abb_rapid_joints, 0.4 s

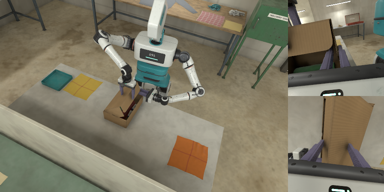R joints 127 24 -125 105 -59 64 72, 426 -98 199, 0 4 -100, -14 -99 -4, 86. L joints 28 42 -63 110 -46 41 -95, 298 -68 145, -16 -99 -5, -99 16 -3, 18. Torso joints 401. Base. Camera 1344 238 1327, -64 -14 -75, -30 95 7
T_ROB_R: MoveAbsJ [126.6,23.9,-125.5,105.2,-59.1,64.3,72.0], vmax, fine, tool0;
T_ROB_R: g_MoveTo 85.9;
T_ROB_L: MoveAbsJ [27.7,41.6,-62.9,109.6,-46.3,40.5,-94.7], vmax, fine, tool0;
T_ROB_L: g_MoveTo 18.4;
Set_torso [400.9];
Set_base [0.0,0.0,0.0];

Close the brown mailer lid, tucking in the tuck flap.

T_ROB_R: MoveAbsJ [126.7,23.8,-125.6,105.1,-59.1,64.5,72.0], vmax, fine, tool0;
T_ROB_R: g_MoveTo 85.4;
T_ROB_L: MoveAbsJ [27.4,42.4,-62.1,109.5,-45.5,41.5,-95.3], vmax, fine, tool0;
Set_base [-0.1,-0.1,0.0];
